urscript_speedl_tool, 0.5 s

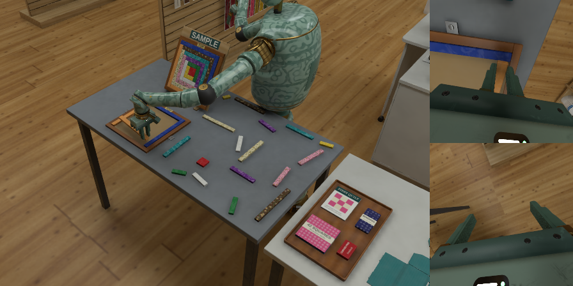R 134 1158 2470, -21 93 31, 77 -3 63, 110. L -321 1248 1436, -1 100 3, -72 1 -70, 20. Base. Camera 1313, 0 67 74, 100 0 0

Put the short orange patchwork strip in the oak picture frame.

speedl(in_tool([0.000, 0.000, 0.000, 0.00, 0.00, 0.00]), a=5) # right
rq_move(0) # right
speedl(in_tool([-0.024, 0.010, 0.021, 0.01, 0.00, -0.12]), a=5) # left
rq_move(229) # left
set_base([0.000, 0.000, 0.000])
